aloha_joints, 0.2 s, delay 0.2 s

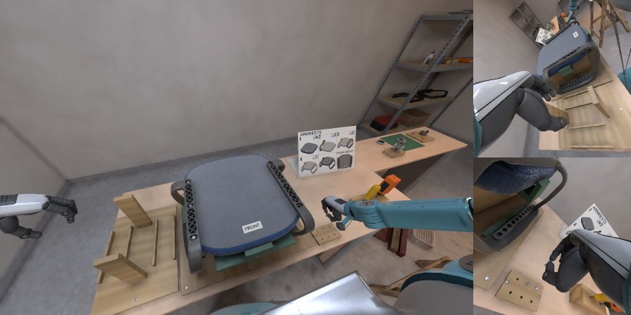R joints 27 83 -82 98 -9 -23 102, 323 -507 147, 1 -6 -100, 99 -14 2, 0, tips 17 34 107, 19 55 108, 7 44 66. L joints 70 76 -72 94 116 -65 -58, 424 371 386, 0 0 -100, -39 92 0, 50, tips 15 -14 124, 21 -79 125, 4 -79 125. Torso joints 495. Base. Head -17 41. Camera 102 -25 788, 72 -22 -66, -30 -95 0
[1.225, 1.335, -1.264, 1.642, 2.017, -1.130, -1.006, 0.52, 0.015, -0.014, 0.124, 0.021, -0.079, 0.125, 0.004, -0.079, 0.125, 0.478, 1.457, -1.429, 1.712, -0.162, -0.396, 1.789, 0.00, 0.017, 0.034, 0.107, 0.019, 0.055, 0.108, 0.007, 0.044, 0.066, 0.495, 0.000, 0.000, 0.000, -0.302, 0.721]

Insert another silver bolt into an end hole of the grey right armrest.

[1.225, 1.335, -1.264, 1.642, 2.017, -1.130, -1.006, 0.52, 0.015, -0.014, 0.124, 0.021, -0.079, 0.125, 0.004, -0.079, 0.125, 0.665, 1.553, -1.348, 1.975, 0.266, -0.742, 1.253, 0.00, 0.018, 0.038, 0.105, 0.019, 0.052, 0.107, 0.007, 0.044, 0.066, 0.495, 0.000, 0.000, 0.000, -0.303, 0.720]
